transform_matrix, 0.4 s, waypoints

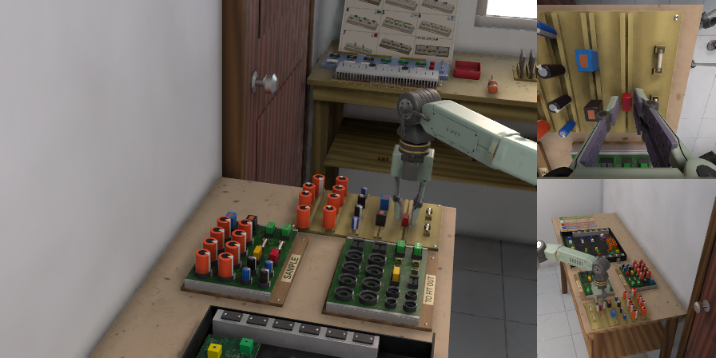R 618 -237 33, 0 0 -100, -76 64 0, 23. Base. Camera 1544 939 809, -40 -81 -43, -90 44 3
matrix: -0.644 -0.765 0.001 0.618 -0.765 0.644 -0.002 -0.237 0.001 -0.002 -1.000 0.033; gripper: 0.023
base: 0.000 0.000 0.000

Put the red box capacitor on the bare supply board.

gripper: 0.000
